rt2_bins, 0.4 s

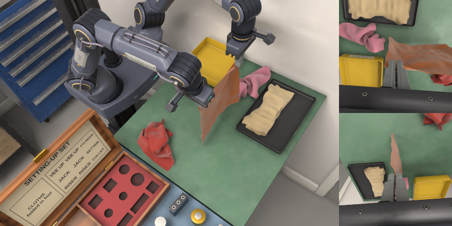R 549 -99 292, 0 26 -97, -100 0 0, 2. L 560 115 292, 0 0 -100, 0 -100 0, 2. Camera 889 -548 1091, -41 38 -83, 78 62 -10

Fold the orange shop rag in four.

0 149 129 123 128 128 128 255 149 127 123 128 128 128 255
